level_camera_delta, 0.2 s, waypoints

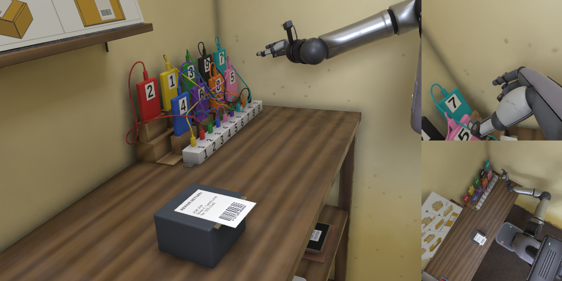R 149 208 1214, -87 21 45, 45 -9 89, 47, tips 13 1 102, 12 85 105, 5 37 62, -8 33 56. Base. Camera 419, -3 38 93, 100 8 0

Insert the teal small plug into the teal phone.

R523536447502494503511t500490502i501504499m499500500r500500500 B500500500
